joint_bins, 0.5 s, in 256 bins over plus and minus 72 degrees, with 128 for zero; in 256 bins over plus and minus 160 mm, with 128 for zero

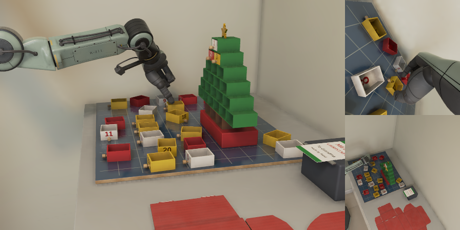R joints -6 20 79 34 -67 -93, 705 168 59, 50 -5 -87, 9 100 0, 30, tips 20 22 149, 20 90 150, 8 52 90, -13 48 80. Torso joints 723. Base. Camera 460 -938 363, 22 93 -31, 97 -23 -1

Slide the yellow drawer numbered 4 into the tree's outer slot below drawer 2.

128 128 122 130 133 124 64 128 128 128 128 128 128 128 128 128 128 128 128 128 128 128 128
